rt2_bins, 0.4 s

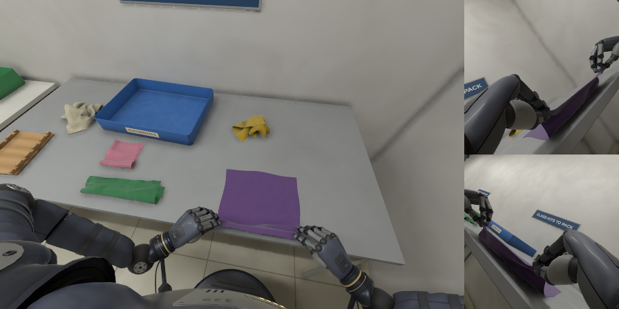R 307 -156 52, 55 64 -54, 35 41 84, 0, tips 13 43 124, 22 50 125, 4 53 127, -13 47 122, -27 49 109. L 303 95 52, 56 -64 -53, -35 40 -85, 0, tips 15 -41 125, 20 -51 126, 4 -49 126, -13 -47 122, -28 -49 109. Base. Head 10 52. Camera 124 13 642, 60 11 -79, 17 -98 0

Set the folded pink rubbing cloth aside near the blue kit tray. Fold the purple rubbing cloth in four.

0 150 128 147 97 156 119 255 128 128 128 128 128 128 128 128 128 128 128 128 128 128 128 149 128 146 159 155 136 255 128 128 128 128 128 128 128 128 128 128 128 128 128 128 128 128 128 128 128 128
